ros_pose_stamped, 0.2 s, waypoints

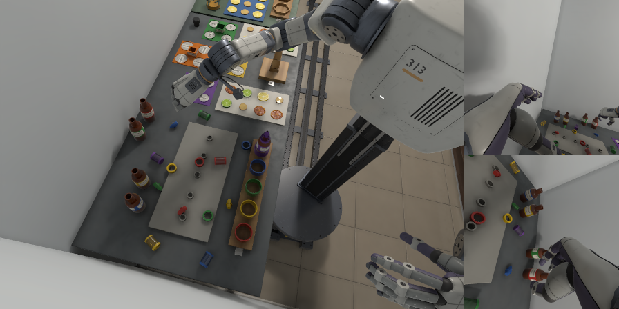R 350 -522 175, -2 -48 -88, 100 -1 -1, 20, tips 15 22 124, 15 71 125, 6 44 74, -10 40 66, -22 39 60. L 424 113 414, -9 -85 -52, -85 34 -41, 96, tips 15 11 123, 21 -104 125, 4 -104 125, -13 -105 122, -28 -103 103. Base. Camera 662 -72 860, -37 -27 -89, -67 74 5
right_pose: {position: {x: 0.3497, y: -0.5219, z: 0.1753}, orientation: {x: 0.689, y: 0.681, z: -0.182, w: 0.170}}
right_gripper: {position: 0.0197}
right_thumb: {thumb_x: 0.0152, thumb_y: 0.0224, thumb_z: 0.1244}
right_index: {index_x: 0.0154, index_y: 0.0705, index_z: 0.1250}
right_middle: {middle_x: 0.0061, middle_y: 0.0436, middle_z: 0.0739}
right_ring: {ring_x: -0.0098, ring_y: 0.0401, ring_z: 0.0659}
right_little: {little_x: -0.0216, little_y: 0.0389, little_z: 0.0595}
left_pose: {position: {x: 0.4244, y: 0.1128, z: 0.4138}, orientation: {x: 0.405, y: -0.771, z: 0.410, w: 0.270}}
left_gripper: {position: 0.0960}
left_thumb: {thumb_x: 0.0151, thumb_y: 0.0109, thumb_z: 0.1234}
left_index: {index_x: 0.0211, index_y: -0.1037, index_z: 0.1249}
left_middle: {middle_x: 0.0040, middle_y: -0.1044, middle_z: 0.1253}
left_ring: {ring_x: -0.0125, ring_y: -0.1049, ring_z: 0.1216}
left_little: {little_x: -0.0282, little_y: -0.1032, little_z: 0.1029}
base: {forward: 0.0000, left: 0.0000, turn_left: 0.000}

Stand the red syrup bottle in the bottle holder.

right_pose: {position: {x: 0.3746, y: -0.5785, z: 0.1688}, orientation: {x: 0.701, y: 0.691, z: -0.126, w: 0.123}}
right_gripper: {position: 0.0200}
right_thumb: {thumb_x: 0.0149, thumb_y: 0.0225, thumb_z: 0.1244}
right_index: {index_x: 0.0152, index_y: 0.0709, index_z: 0.1255}
right_middle: {middle_x: 0.0060, middle_y: 0.0437, middle_z: 0.0740}
right_ring: {ring_x: -0.0098, ring_y: 0.0400, ring_z: 0.0657}
right_little: {little_x: -0.0212, little_y: 0.0389, little_z: 0.0593}
left_pose: {position: {x: 0.4246, y: 0.1129, z: 0.4136}, orientation: {x: 0.405, y: -0.772, z: 0.410, w: 0.271}}
left_thumb: {thumb_x: 0.0151, thumb_y: 0.0113, thumb_z: 0.1235}
left_index: {index_x: 0.0211, index_y: -0.1034, index_z: 0.1245}
left_middle: {middle_x: 0.0039, middle_y: -0.1046, middle_z: 0.1253}
left_little: {little_x: -0.0282, little_y: -0.1033, little_z: 0.1032}
